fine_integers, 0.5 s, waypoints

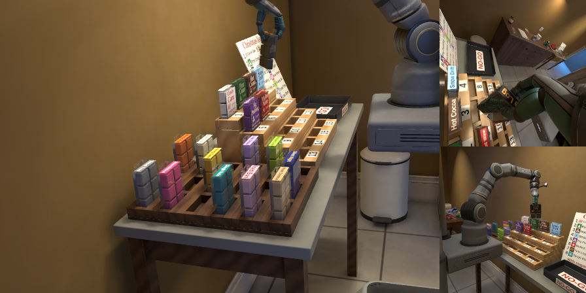R 467 -67 1115, 13 1 -99, -81 -57 -12, 20, tips 13 24 104, 18 56 105, 3 57 106. Base. Camera 128 1277 1259, 35 -88 -32, -94 -33 -10
46721,-6691,111464,-27135,14218,-1727,2033,1288,2363,10416,1809,5621,10543,344,5690,10558,0,0,0

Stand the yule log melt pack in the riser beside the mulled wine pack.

46850,-8247,102217,-22585,21155,-2315,560,1488,3563,10116,1765,4770,10324,351,5243,10422,2,14,0
